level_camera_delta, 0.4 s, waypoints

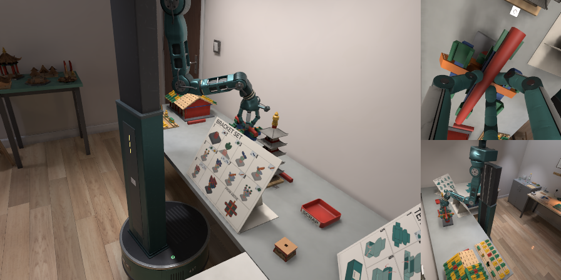R 209 546 1245, -2 100 3, -93 0 -36, 18, tips 0 -23 152, 13 7 150, -12 7 149. Base. Camera 729, 2 45 89, 100 -5 0

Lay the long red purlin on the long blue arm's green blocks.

R500501500500499500533t500488500i517509502m483510503 B500500500
